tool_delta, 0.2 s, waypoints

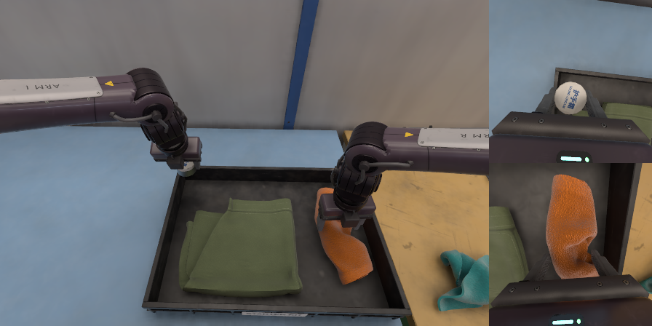R 244 582 290, 10 99 0, 99 -10 0, 80. L -162 505 432, -1 95 31, 100 1 0, 54. Base. Head 0 49. Camera 646, 0 76 66, 100 0 0

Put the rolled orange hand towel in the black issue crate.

R495504460497500500500 L486530527500500499497 B500500500 E504500
